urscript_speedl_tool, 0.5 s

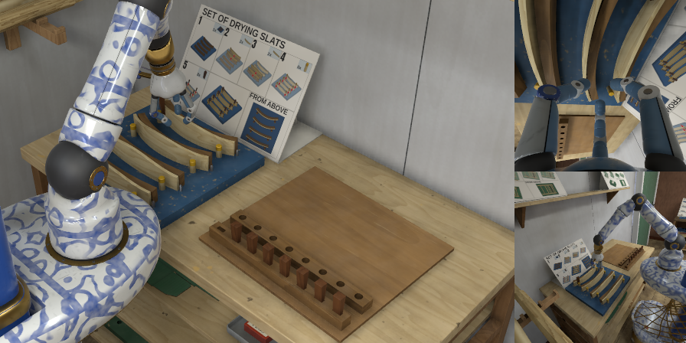R -181 1090 1667, 16 98 13, 84 -20 50, 35, tips 0 -25 146, 22 13 147, -23 13 146. Base. Camera 1240, 1 60 80, 100 -2 0

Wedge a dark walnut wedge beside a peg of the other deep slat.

speedl(in_tool([-0.238, -0.029, -0.011, 0.05, 0.01, -0.15]), a=5)
rq_move(192)
set_thumb([0.000, 0.000, 0.000])
set_index([0.000, 0.000, 0.000])
set_middle([0.000, 0.000, 0.000])
set_base([0.000, 0.000, 0.000])
